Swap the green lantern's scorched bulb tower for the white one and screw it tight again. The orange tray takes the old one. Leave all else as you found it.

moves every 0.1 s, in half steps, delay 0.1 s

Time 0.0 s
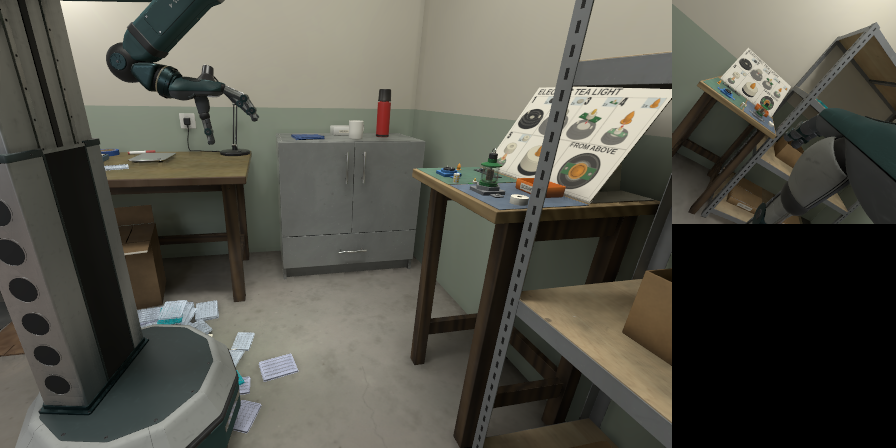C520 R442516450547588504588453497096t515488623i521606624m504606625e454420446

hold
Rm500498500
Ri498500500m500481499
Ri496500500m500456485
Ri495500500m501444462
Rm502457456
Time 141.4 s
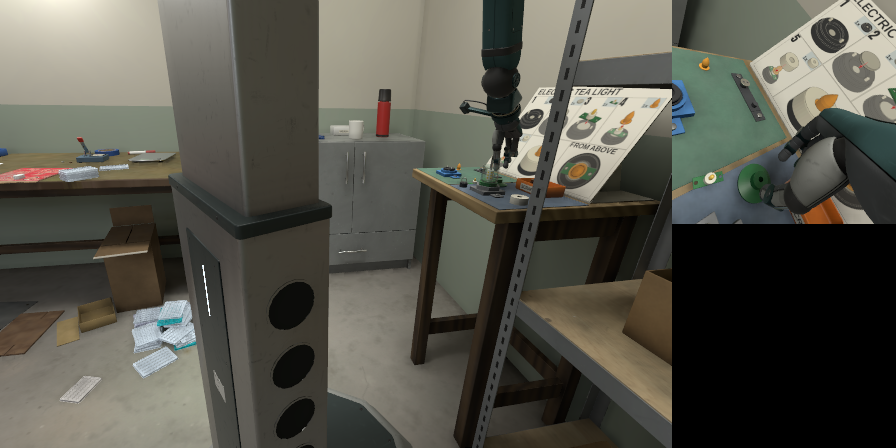C520 R614542480500600500579500562020t515522624i515572625m507543574e567409438

R500538500
R500530500
R500520500
R500512500
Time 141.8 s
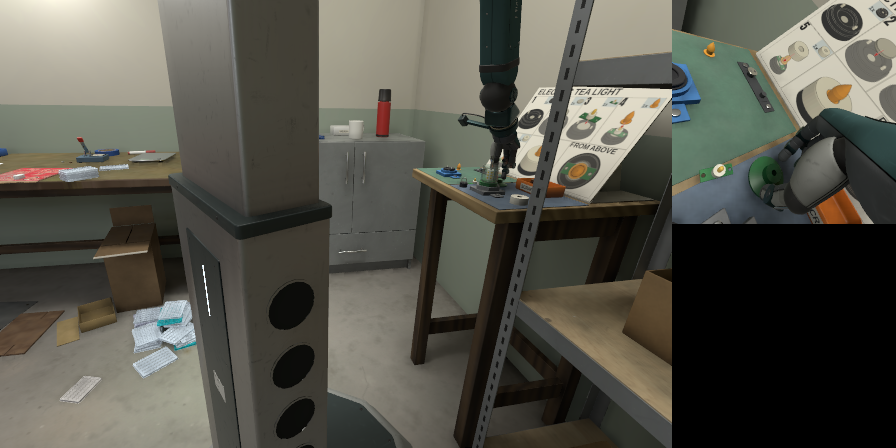C520 R614549480500600500579500562021t515522624i515572625m507543574e566416438

hold
hold
Rt500504500i500496500
hold
Rt500504500i500496500
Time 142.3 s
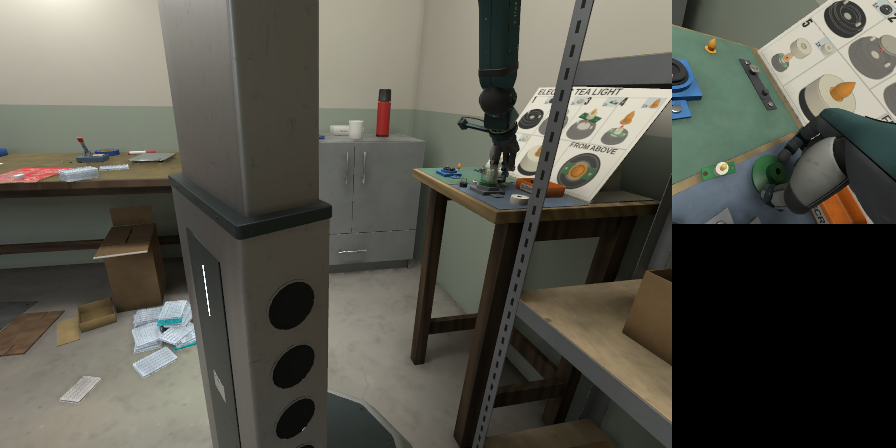C520 R614550480500600500579500562018t515524624i515570625m507543574e566416438

Rt500504500i500496500
Ri500496500
Rt500504500i500496500
Rt500504500i500495500
Rt500504500i500495500
Rt499500500i500494500
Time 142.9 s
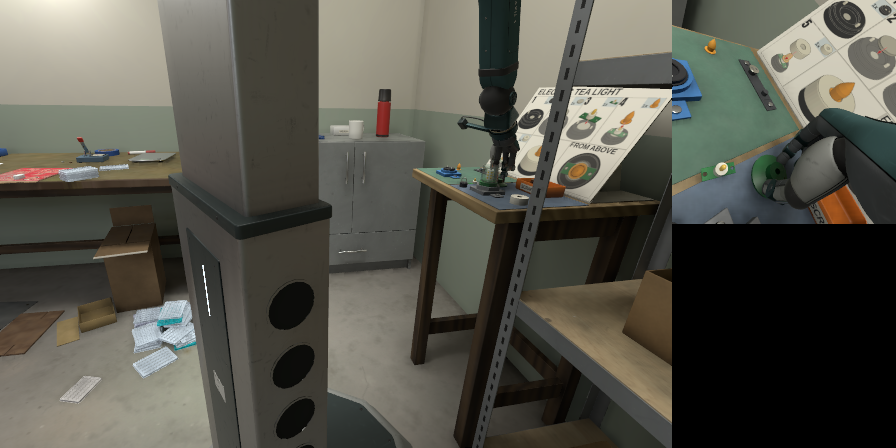C520 R614549481500600500579500562011t515528625i515565626m507543574e566416438

Ri501493500
Ri501493500
Rt500501499i501492499
Rt501501500i501491499
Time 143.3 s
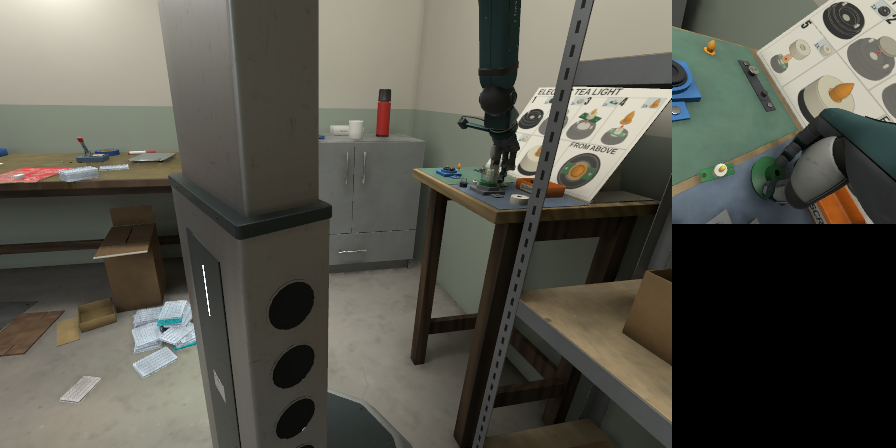C520 R614549481500600501579499562011t514526625i515561627m507543574e566416438

Rt501506499i501493498
Rt501511498i501491497m500500498
R499504498t501515496i502489495m500500497
R499500498i502488496m500500497
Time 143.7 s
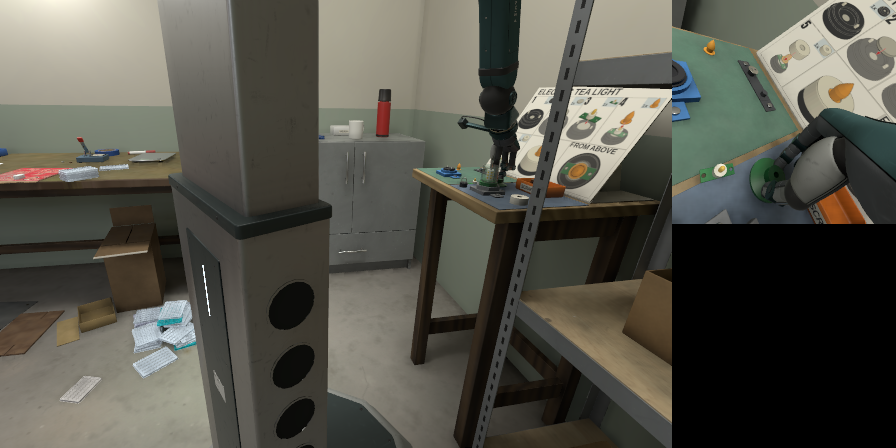C520 R614549481500600501579499562010t515526625i516559626m507543573e566416438

R499488498t501513497m500500497
R500472500m500500497
R500450500m500500497
R497436497
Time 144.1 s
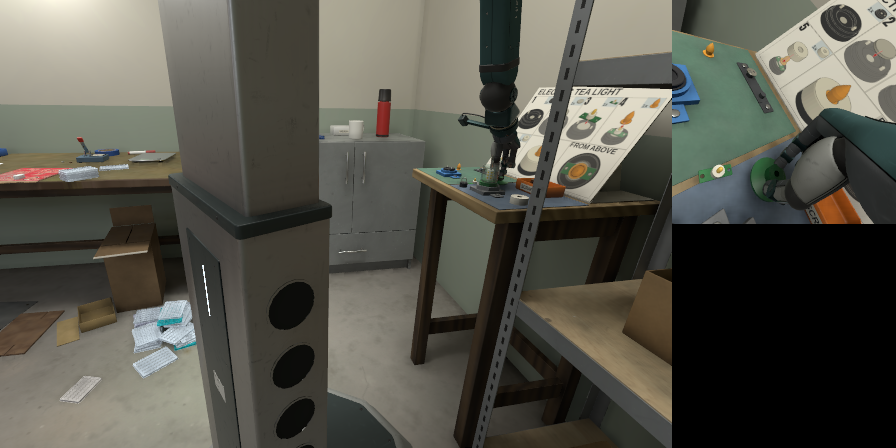C520 R614545480500600500579500562009t514527624i516559626m507543570e567410438

R486426484m500500497
R474422468498502501500
R461428452
R450440443500504500500m500500497
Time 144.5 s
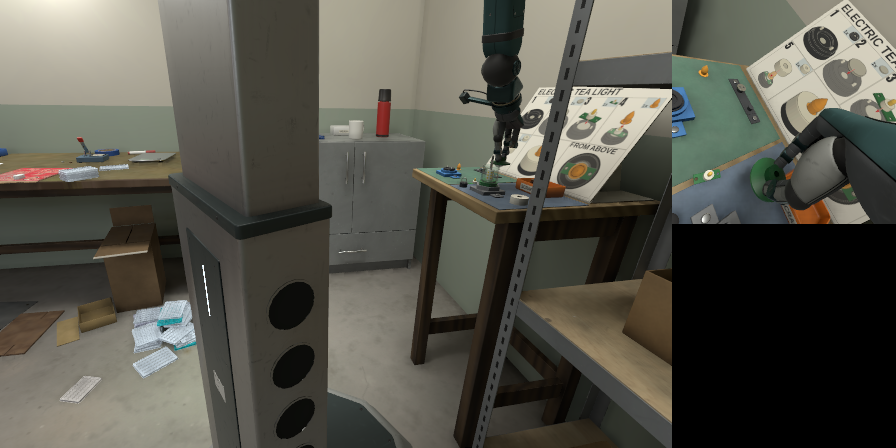C520 R609528474500600500579500561009t514527624i516559626m507544567e567391438

R450460443
R459482453498502501500
R475502469499502503500m500501498
R489512485
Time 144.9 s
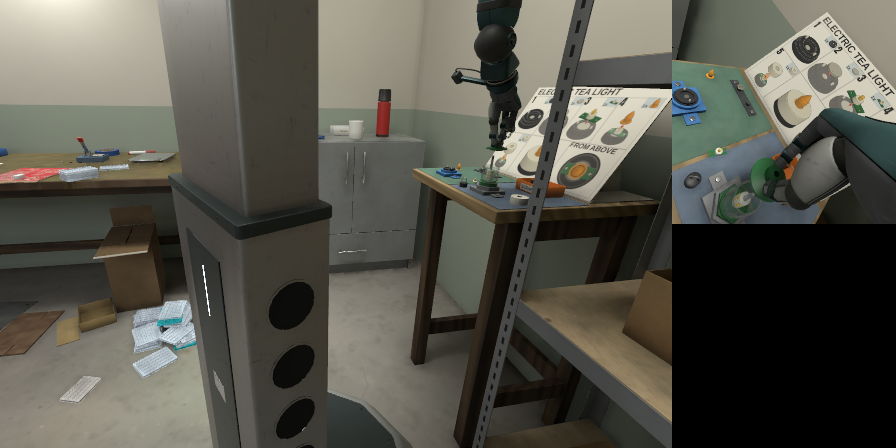C520 R601522465501600500580499560009t514527624i516559626m507544564e567383435

R495512494
hold
hold
hold
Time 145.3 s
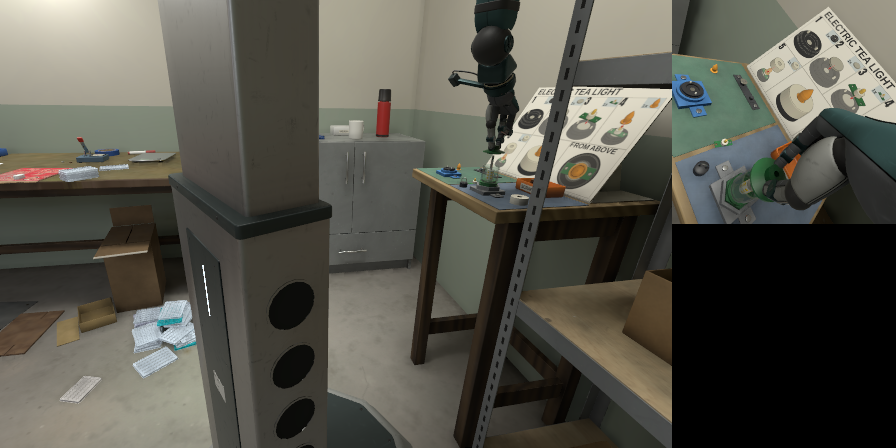C520 R600524464500600500581500559009t514527624i516559626m507545563e568385435

R501500502
R504502505
R504506505
R501508502
R500510500
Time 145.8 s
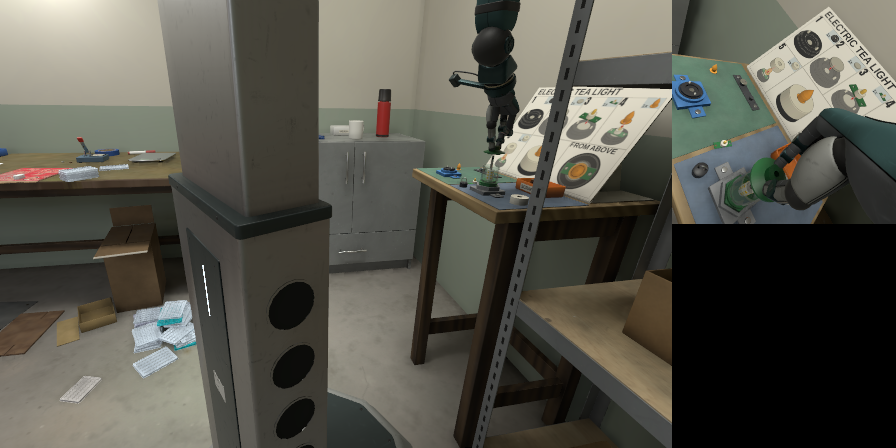C520 R601525465500600500581500559009t514527624i516559626m507545563e568386436

R500510500
R500510500
R500510500
R500510500
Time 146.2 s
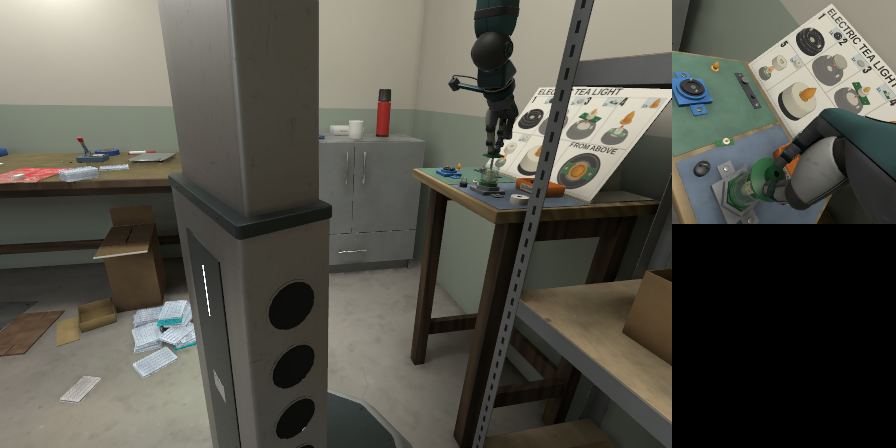C520 R601527465500600500581500559009t514527624i516559626m507545563e568388436

R500510500t503513497
R500510500
R500510500
R500510500
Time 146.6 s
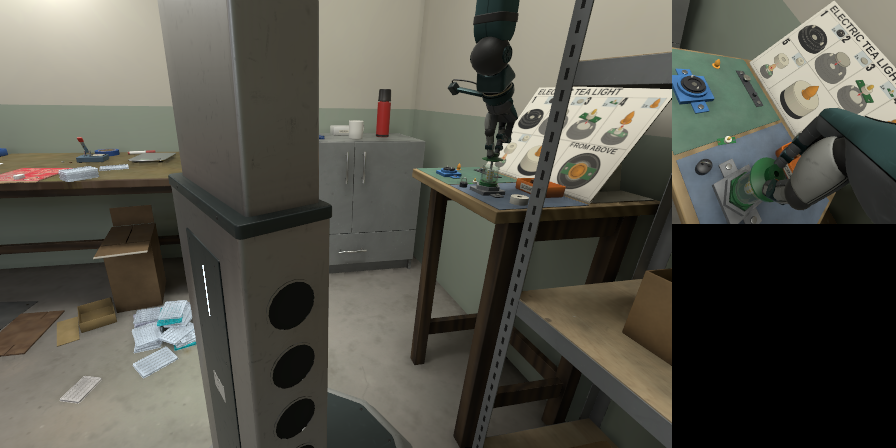C520 R601529465500600500581500559009t515527625i516559626m507545563e568390436

R500510500
R500510500
R500512500
hold
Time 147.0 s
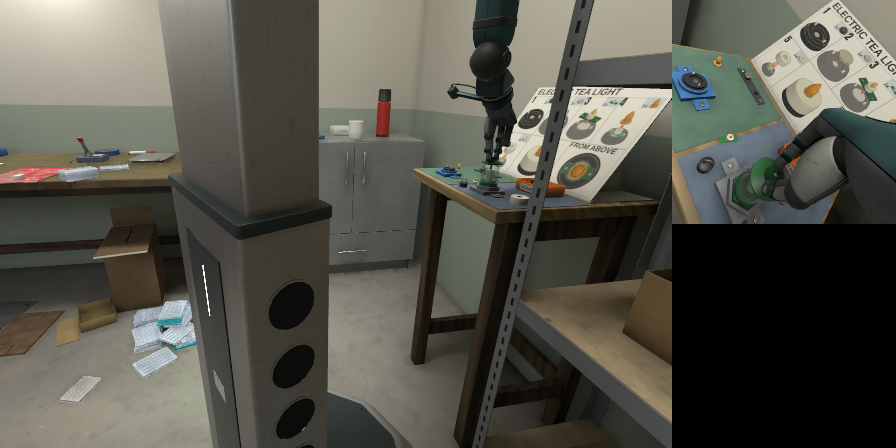C520 R601532465500600500581500559009t515527625i516559626m507545563e568392436

R502504499
R500500500
hold
hold
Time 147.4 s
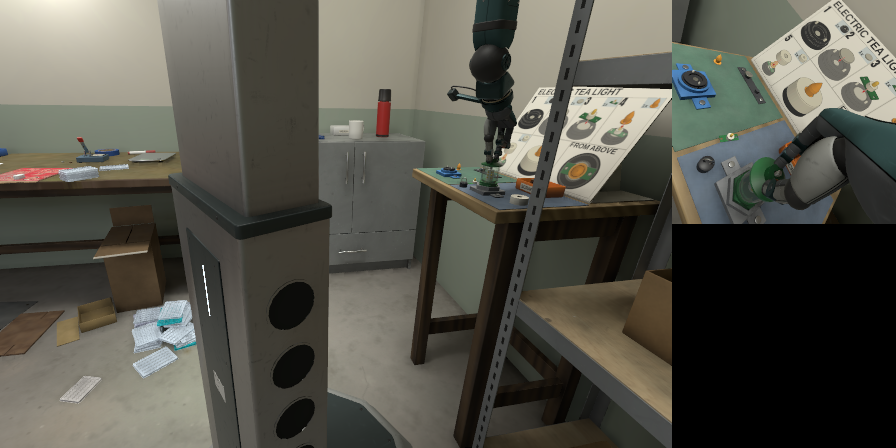C520 R601532465500600500581500559009t515527625i516559626m507545563e568392436

hold
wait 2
Rt500508498i501492497
Rt500502500i500498500
Rt500498500i500502500
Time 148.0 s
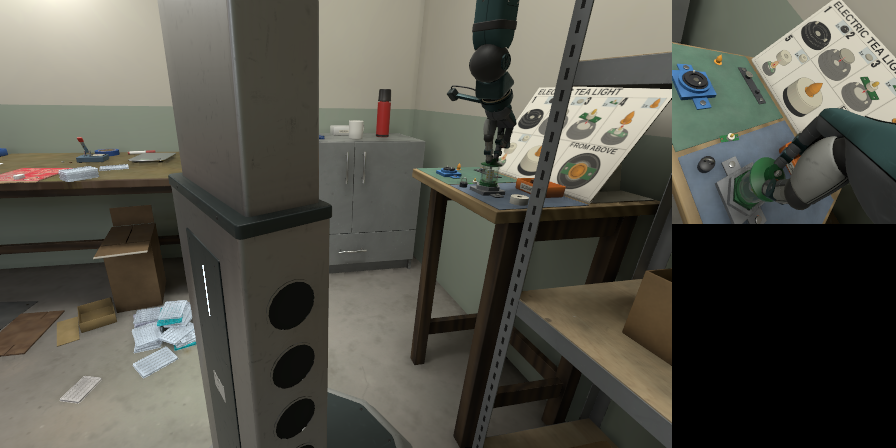C520 R601532465500600500581500559010t515527625i516559626m507545563e568392436

Rt501496500i500504500
Rt500494499i499508499m500500501
Rt500490500i499514499m500499505
Rt500495500i500510499m500499504
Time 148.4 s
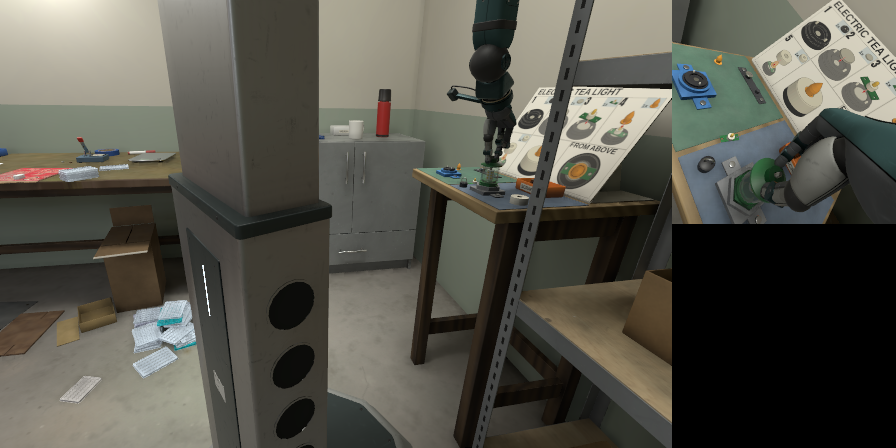C520 R601532465500600500581500559017t515522624i515564626m507545563e568393436

R501500497t500501500m499499507
Rm499500506
Rm500500506
R498496501i500499500m500500504
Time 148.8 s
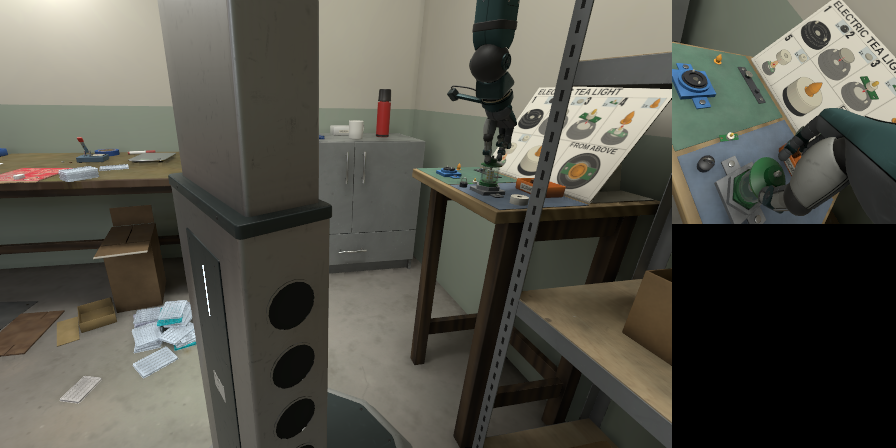C520 R601532465500600500581500559022t515521624i515573625m506543572e568393436

R497486503500498500500
R492480510500496500500i500501500
R476492524500492500500t500505500i500497500m500500499
R461514540500488500500t500501500i500501500m500501500
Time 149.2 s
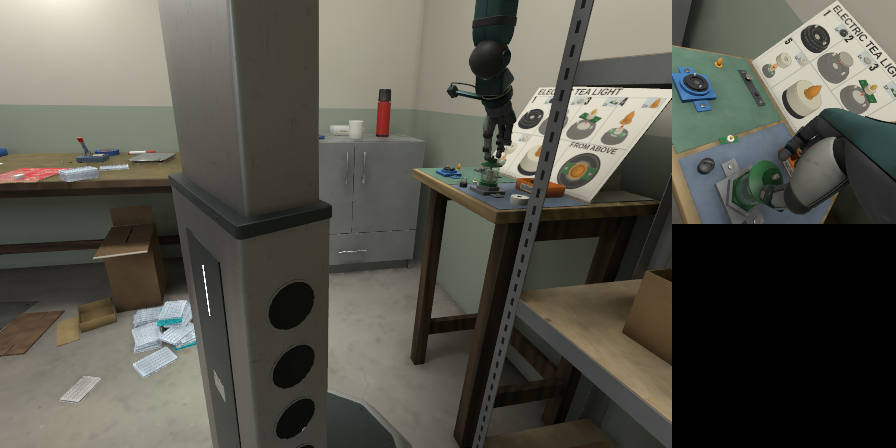C520 R599529466500600500580500561021t515522624i516572625m506543574e567390438

R451540551500484500500t500504500i500496500
R454556549500484500500t500501500i499500500m500500501
R468554532500490500500t500504499i500496499m500500499
R484538514t500498500i499500500m500500501
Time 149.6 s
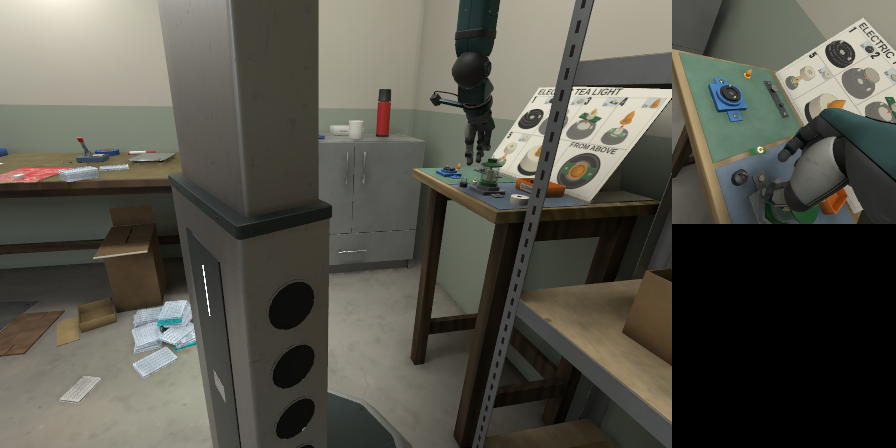C520 R590538475500600499573500569017t515525624i515570625m506544574e562400444

R494518505
R496506502500500500500i500501501m500500501
hold
hold
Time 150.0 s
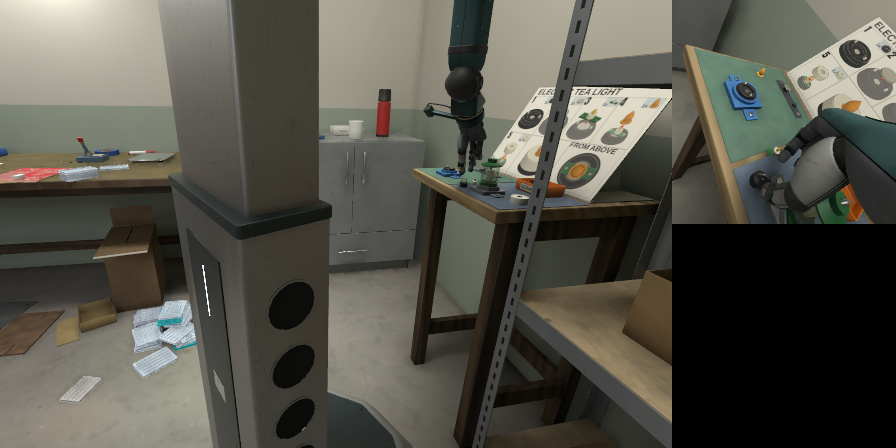C520 R589542476500600500572500569019t515523624i515571625m506544574e562402445

R501510502
R501524502
R498534501
R498536501
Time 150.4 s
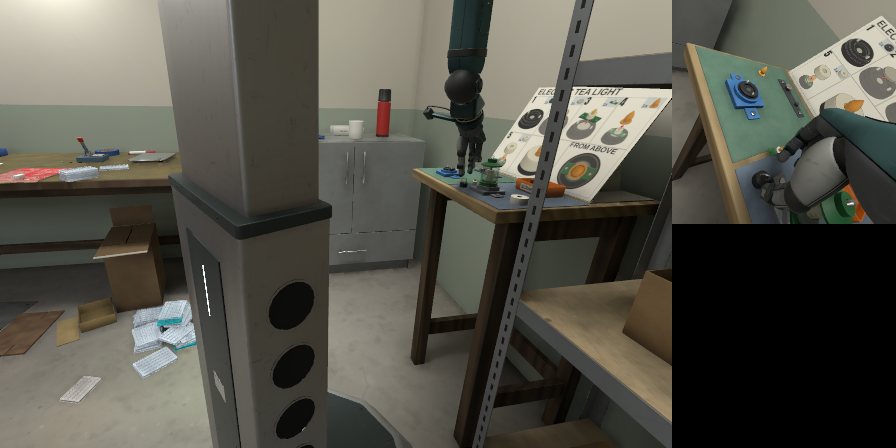C520 R589545477500600500572500569019t515523624i515571626m506544574e561406445

R500530500
R500520500
R500510500
hold
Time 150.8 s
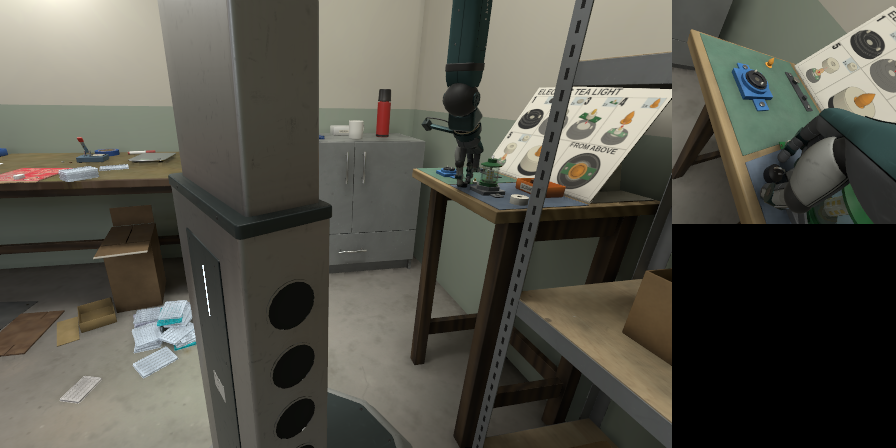C520 R589551477500600500572500569019t515523624i515571626m506544574e561411445

hold
Rt500505500i500494500
hold
Rt500505500i500494500
Rt500504500i500494500
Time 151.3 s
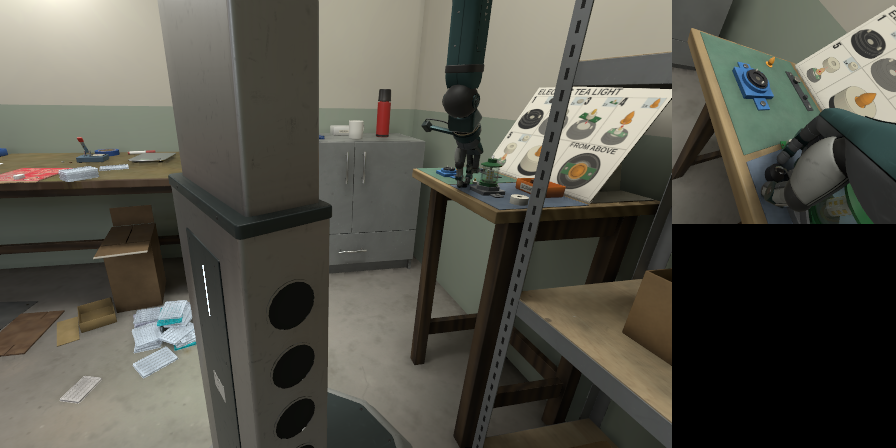C520 R589551477500600500572500569013t515527624i515566626m506544574e561411445

Rt500504500i500494500
Rt500504500i500494500
Rt500500499i500497499
Rt500504499i501494498m500500499
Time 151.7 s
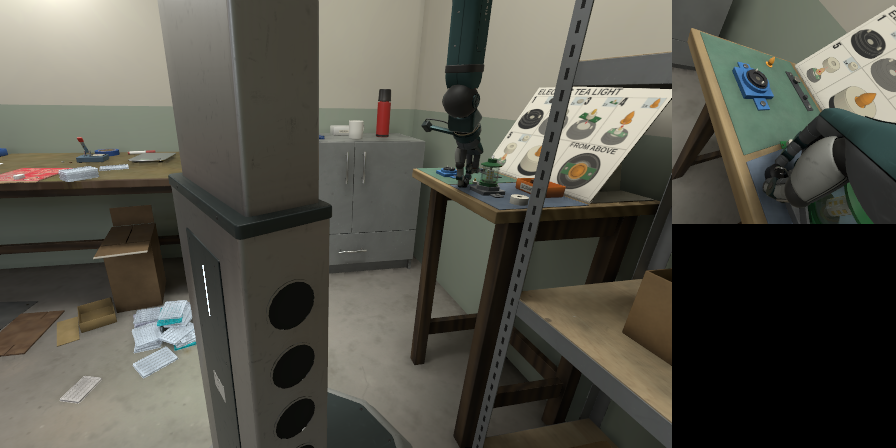C520 R589551477500600500572500569008t515530625i515561626m506544574e561411445

Rt501508498i502491497m500500497
Rt501511497i502490497
R500498500m500500497
R500484500t501511497i501490497m500500497
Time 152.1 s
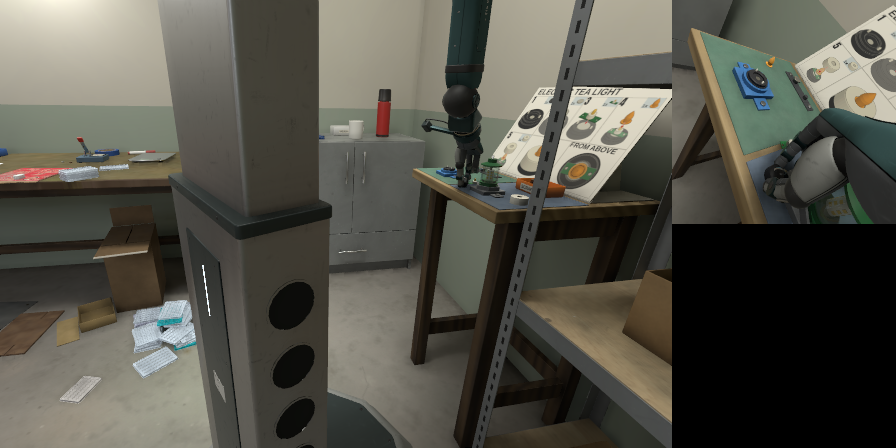C520 R589551477500600500572500569007t515530624i516560625m506544572e561411445

R501464497m500500497
R507436492m500500497
R514418483500504500500
R529412467500510500500m500500497
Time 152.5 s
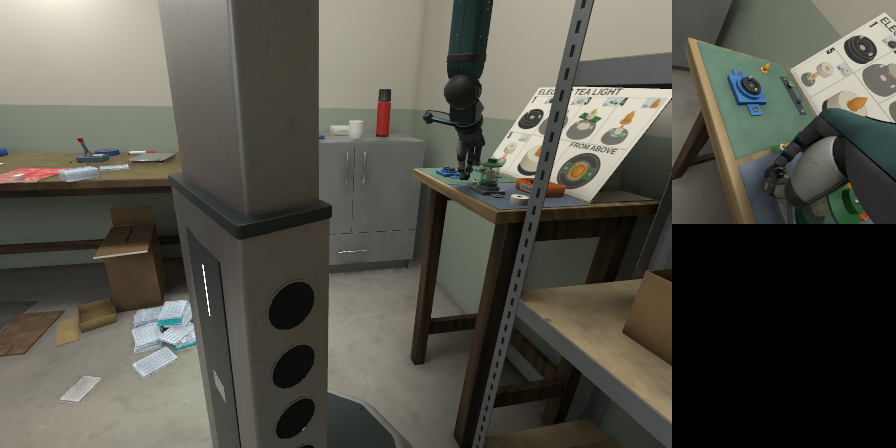C520 R590541476501600500572500569007t515530624i516560626m506544568e563399444

R538418454500514500500
R539438451498514501500
R536460458498512501500m500500497
R526486471498508501500
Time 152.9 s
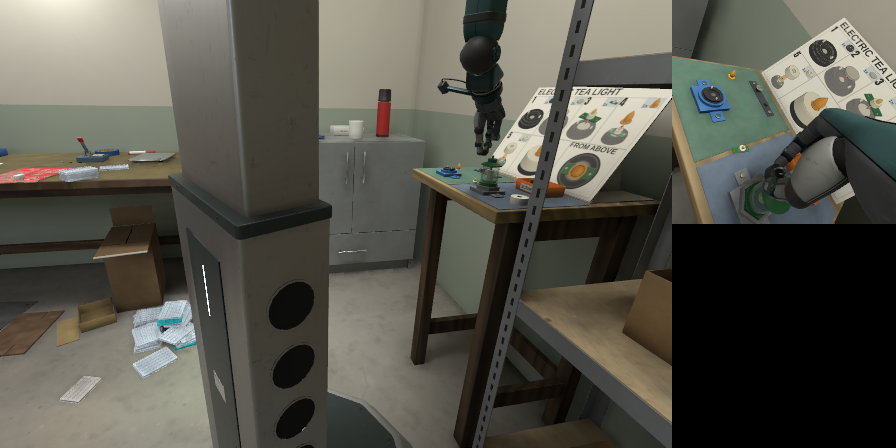C520 R597526467500600500578500562007t515530624i516560626m507544566e567386437

R517504484500506500500
Rm500501498
R503504497
hold
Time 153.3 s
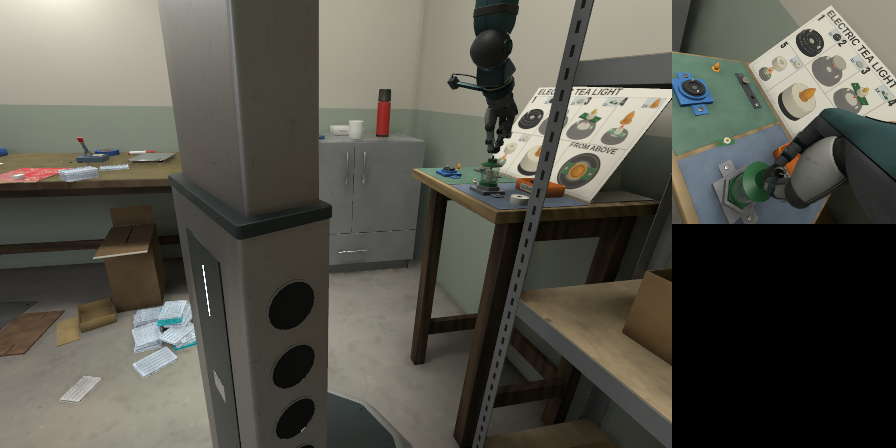C520 R600526464500600500581500559007t515530624i516560626m507545563e568386436

hold
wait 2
R501502502
R501506502
R500510500
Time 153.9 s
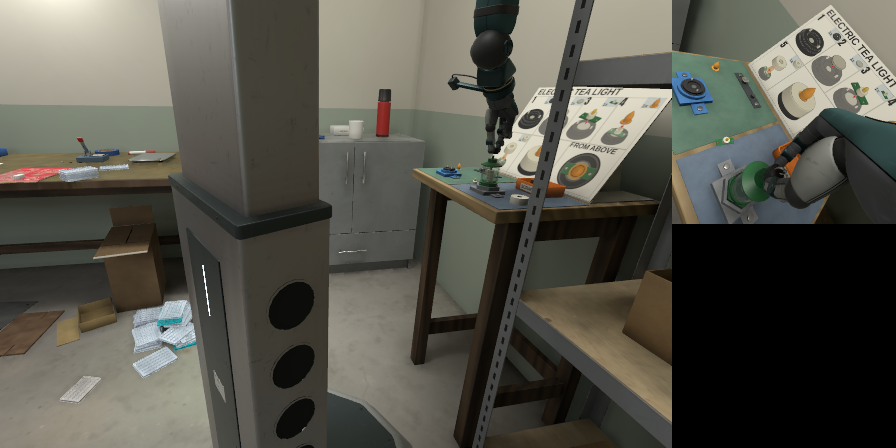C520 R600526464500600500581500559007t515530624i516560626m507545562e568387436

R500512500
R500510500
R500506500
hold
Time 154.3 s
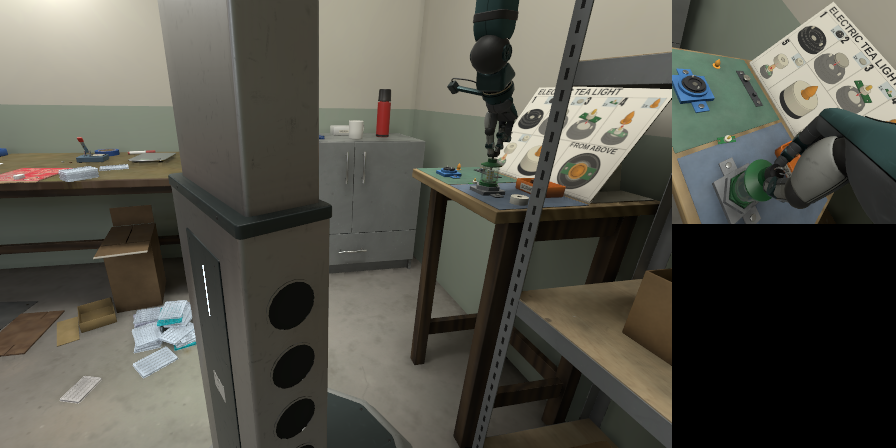C520 R600529464500600500581500559007t515530624i516560626m507545562e568389436

hold
Rt500508498i501493498m500500501
Rt500499500i500501500m500500502
Rt500495500i500505500
Rt497496500i504504500m500500503
Rt491499500i508501500
Rt487504500i512496500m500500502
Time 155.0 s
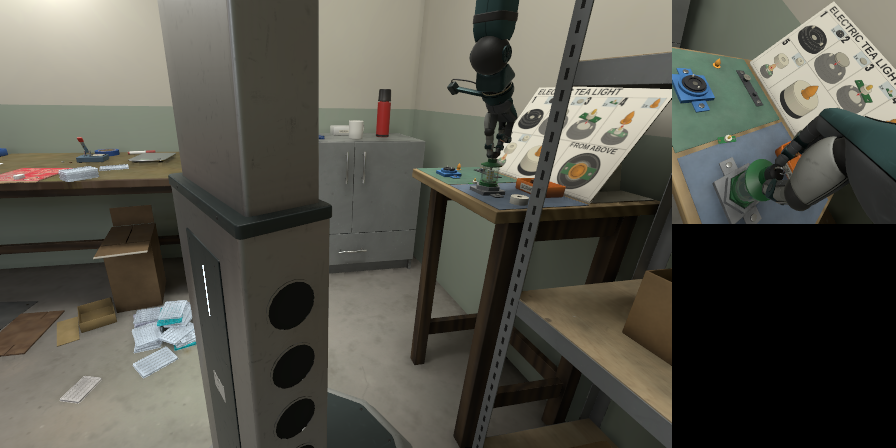C520 R600529464500600500581500559013t514526624i518564626m507545565e568389436

Rt488506500i511494500m500500502
Rt494507500i505493500
Rt502509500i499492499
Rt507510499i495490497m500500501
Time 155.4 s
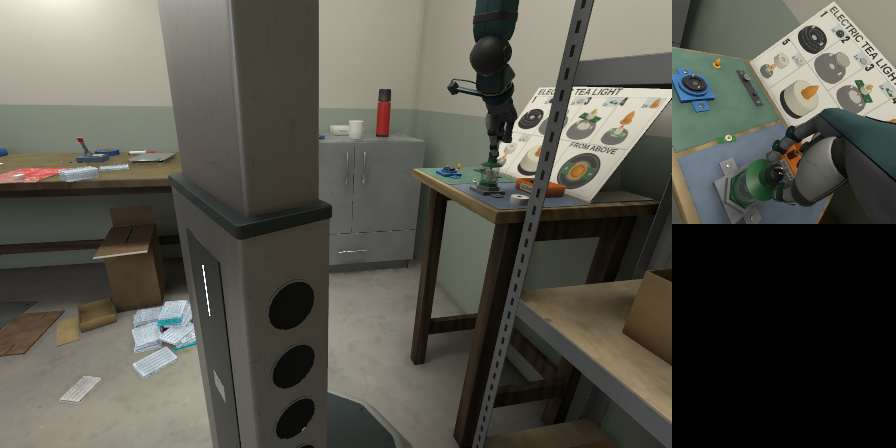C520 R600529464500600500581500559004t501532624i529557626m507545567e568389436

Rt509507500i495492498
Rt508505499
Ri496494498
Rt508505498i495494497m500500501
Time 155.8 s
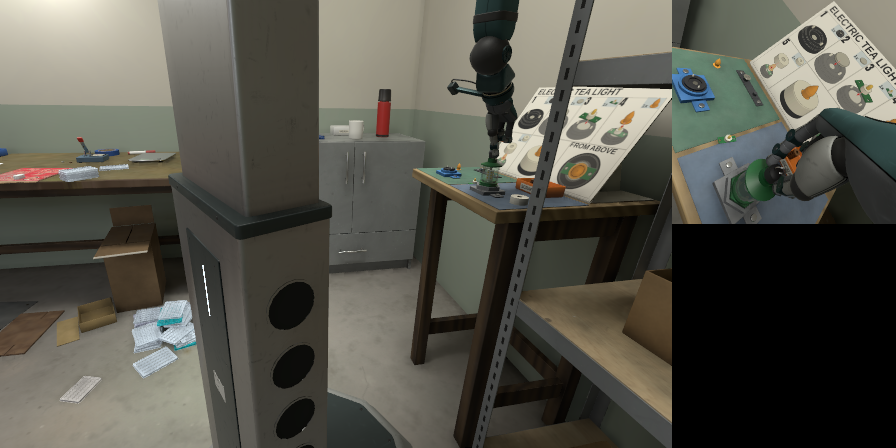C520 R600529464500600500581500559001t505534624i526555626m507545568e568389436

Rt509505498i494494497
Rt510506498i494494497
Rt510507498i495493497
Rt509509497i496493497
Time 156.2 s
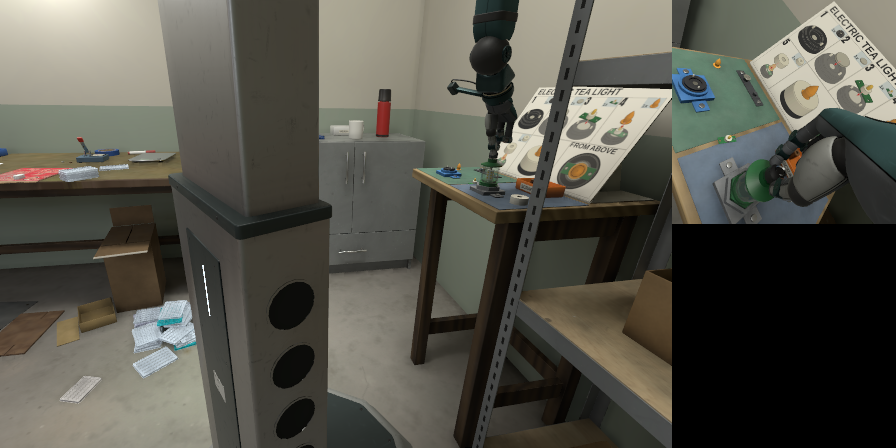C520 R600529464500600500581500559006t509531624i520558626m507545569e568389436

Rt508510497
Rt504500500i498501500
Rt503498500i499503500
Rt501496500i499505500
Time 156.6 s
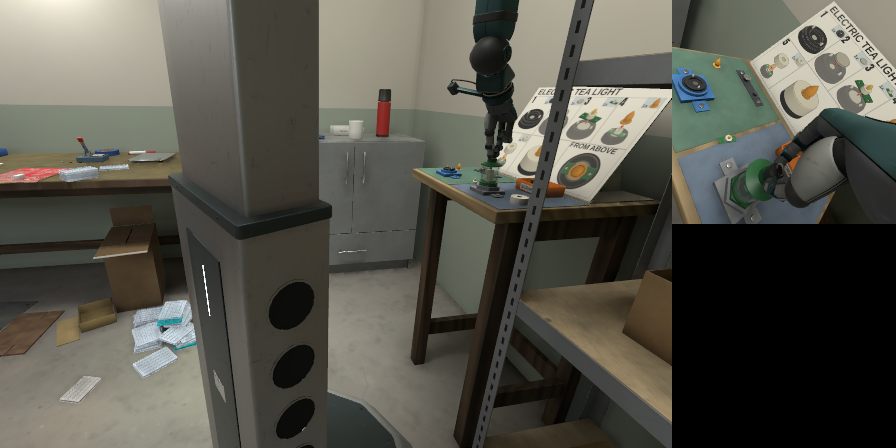C520 R600529464500600500581500559008t516529625i516560626m507545569e568389436

Rt499497499i500503499
Rt493498500i505502500
Rt488502500i511498500
Rt486506500i513494500
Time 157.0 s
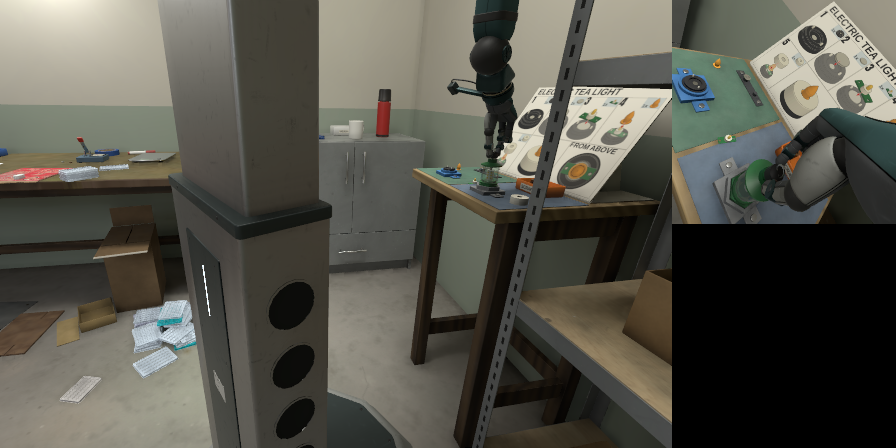C520 R600529464500600500581500559014t513526624i518564626m507545569e568389436

Rt491508500i509493500
Rt498509499i502492499
Rt505510499i496491498
Rt508509499i494490498
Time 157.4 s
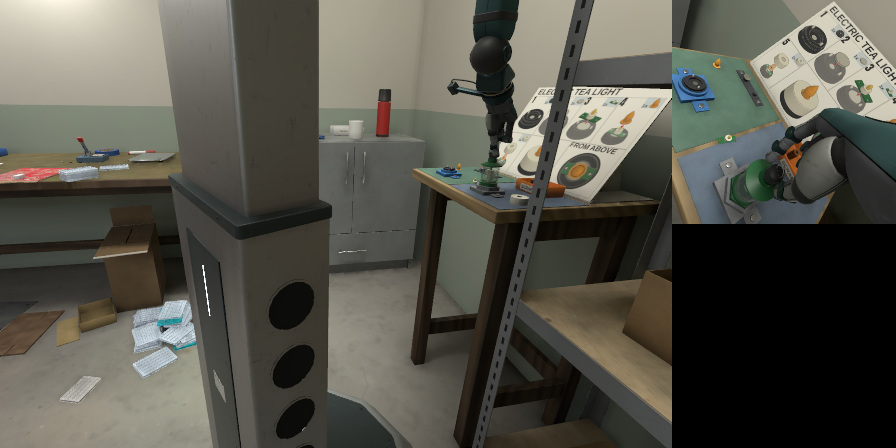C520 R600529464500600500581500559001t502534624i528556625m507545569e568389436

Rt508505500i495493498
Ri496494498
Rt508505499i496494497
Rt509505498i495494497
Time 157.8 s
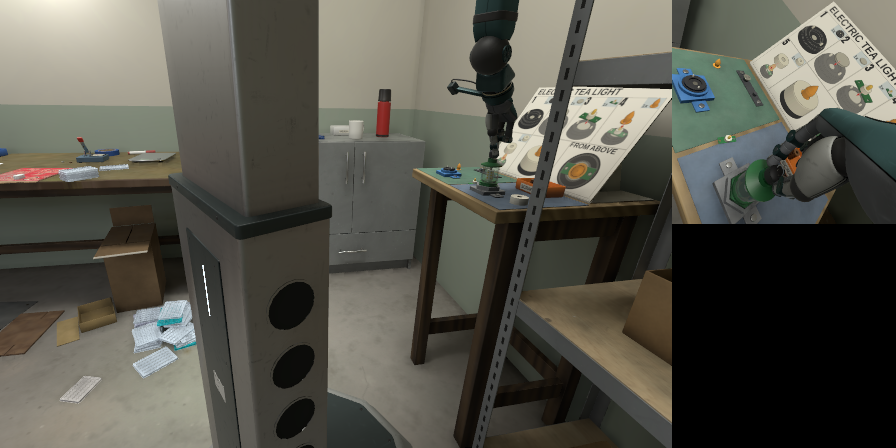C520 R600529464500600500581500559001t505534625i525556626m507545569e568389436

Rt510506498i495494497
Rt511507498i495494497
Rt510508497i496493497
Rt509509497i497492497
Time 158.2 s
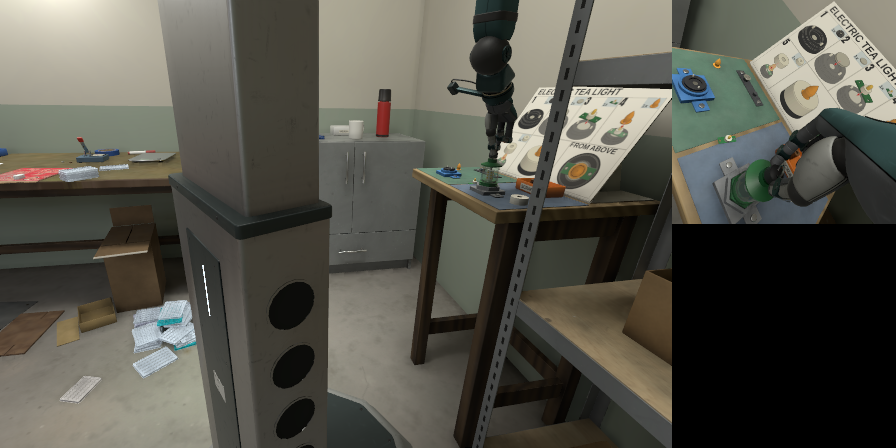C520 R600529464500600500581500559007t512530625i519559626m507545569e568389436

hold
Rt503499500i498502500
Rt502496500i499505500
Rt501496500
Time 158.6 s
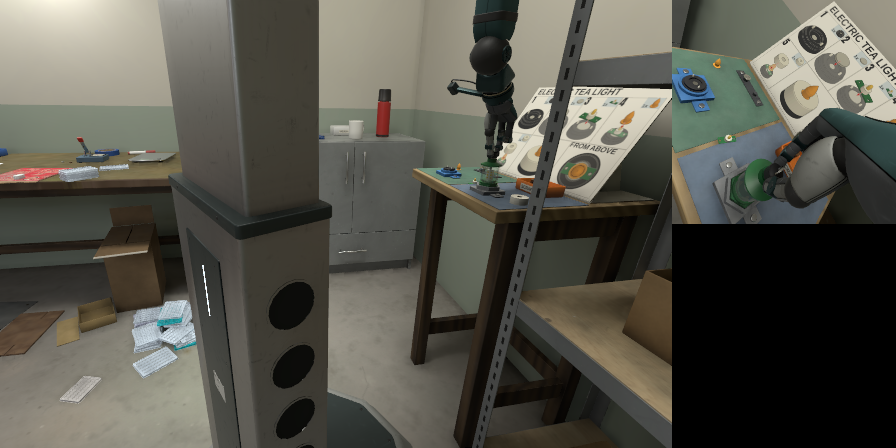C520 R600529464500600500581500559009t516529624i516561626m507545569e568389436

Rt496497500i503503500
Rt490501500i509499500
Rt486505500i513495500
Rt487507500i511494500
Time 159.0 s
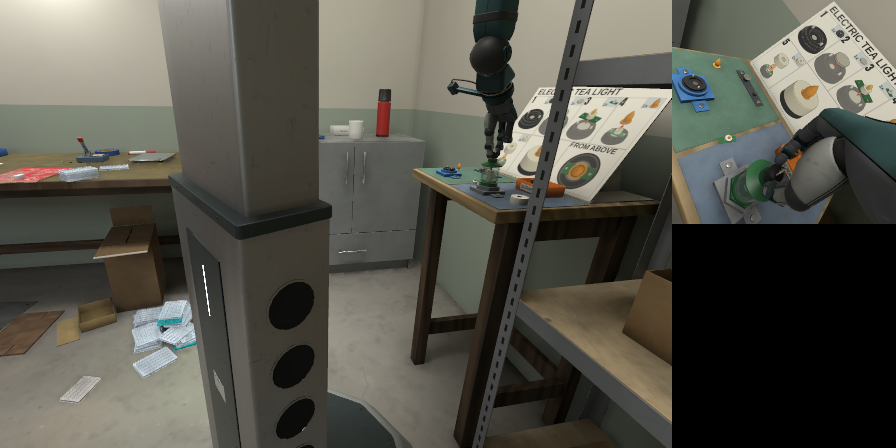C520 R600529464500600500581500559011t508527624i524562626m507545569e568389436

Rt495508499i505493499
Rt503509499i498491498
Rt508510499i494490498
Rt509506499
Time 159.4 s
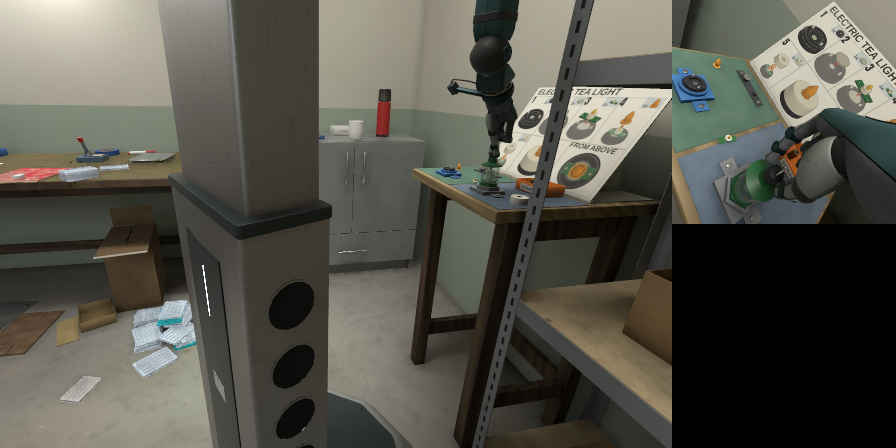C520 R600529464500600500581500559000t503535624i527555625m507545569e568389436

hold
Rt508505499i496494497
Rt508505499i495494497
Rt509506499i494494497
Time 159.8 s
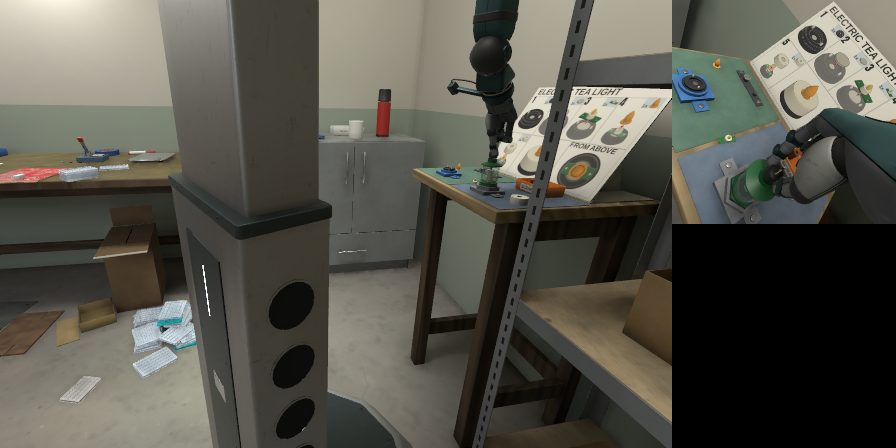C520 R600529464500600500581500559002t505534624i525556626m507545569e568389436

Rt510506498i495494497
Rt510508498i495493497
Rt509509497
Rt508510497i498492497
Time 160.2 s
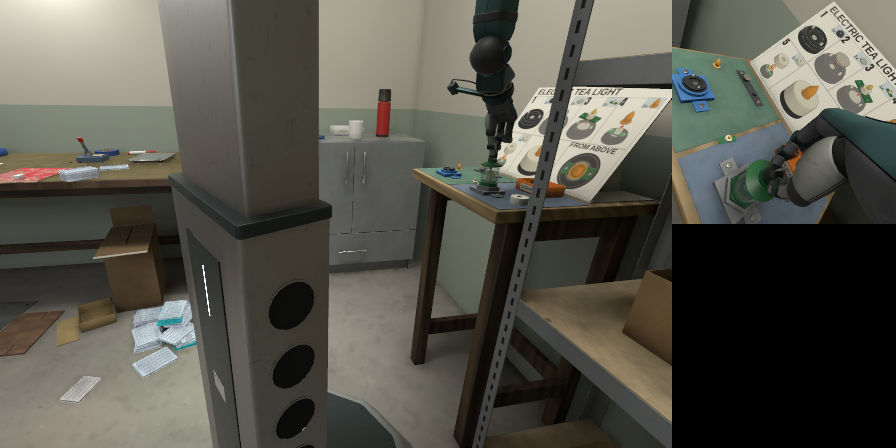C520 R600529464500600500581500559007t513530625i517559626m507545569e568389436

Rt504500499i498501500
Rt503497500i499504500
Rt502496500i499505500
Rt498497500i501503500
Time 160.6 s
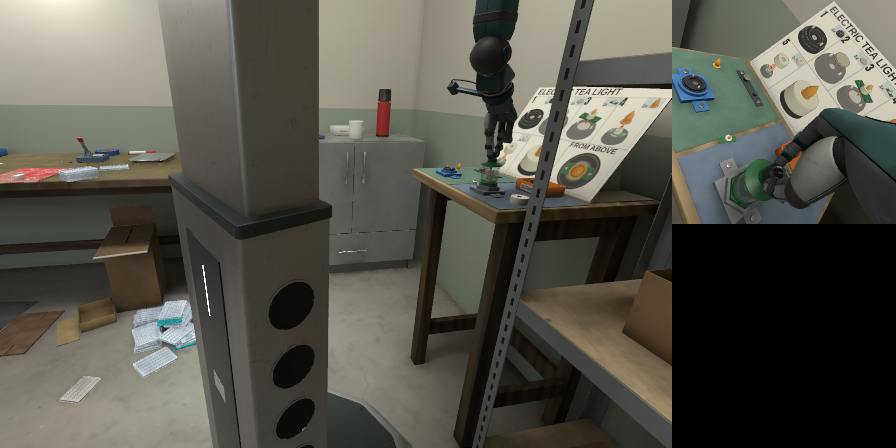C520 R600529464500600500581500559010t516528624i516562626m507545569e568389436

Rt492499500i507501500
Rt487503500i512497500
Rt486506500i512494500
Rt492508499i507493499
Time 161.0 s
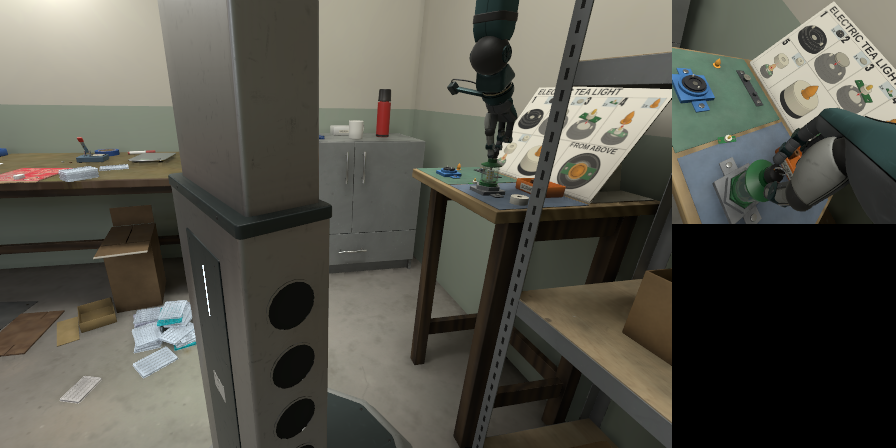C520 R600529464500600500581500559010t505528625i527561626m507545569e568389436

Rt499509499i500492498
Rt506510499i495490498
Rt508509499i495490498
Rt508505500i496494499
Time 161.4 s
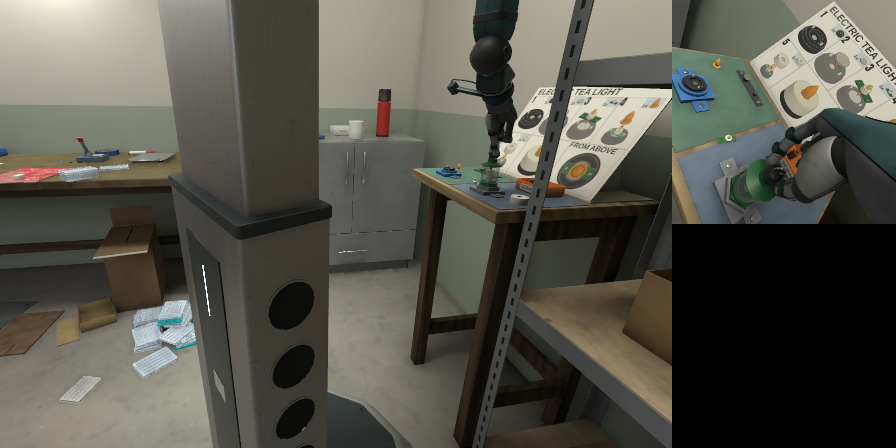C520 R600529464500600500581500559000t503535624i527555626m507545569e568389436

Ri496494498
Rt509505499i495495497
Rt510505498i495495497
Rt511506498i495494497
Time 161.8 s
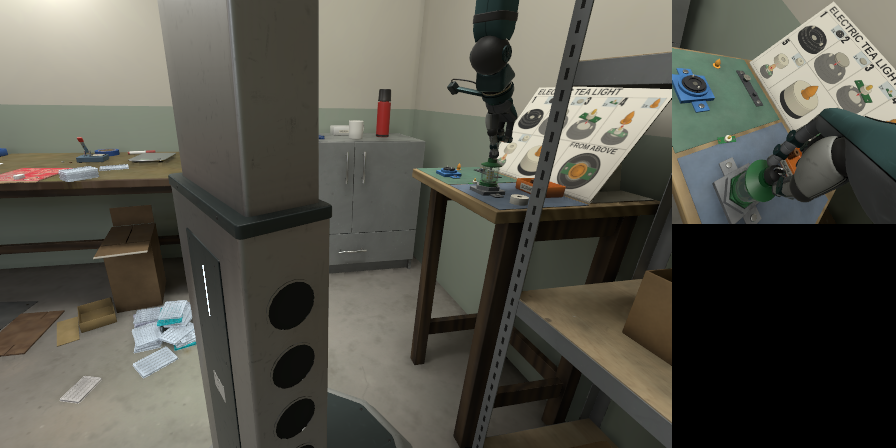C520 R600529464500600500581500559002t505533624i524556626m507545569e568389436

Rt510507497i495493497
Rt510508497i496492497
Rt509509497i497492497
hold
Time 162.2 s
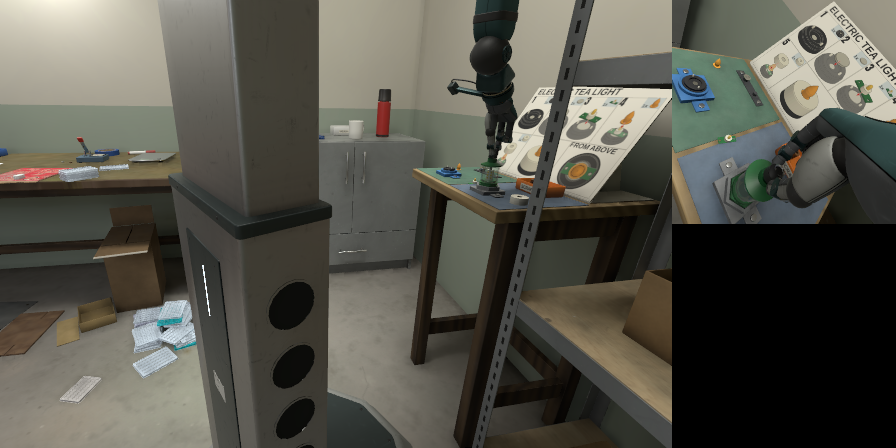C520 R600529464500600500581500559007t513530624i518559626m507545569e568389436

Rt503499500i498503500
Rt502496500i499505500
Rt500496500
Rt495498500i505502500
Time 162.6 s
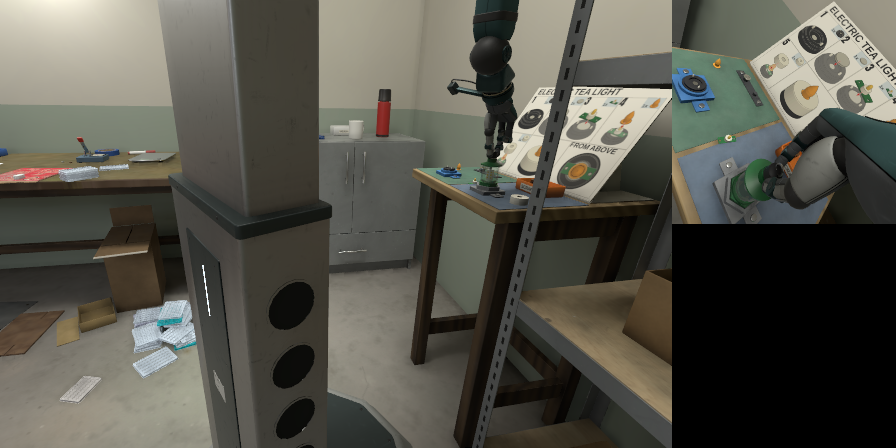C520 R600529464500600500581500559011t517527624i515562626m507545569e568389436

Rt488502500i510499500
Rt485505500i513495500
Rt489507500i510493500
Rt497508499i503492499
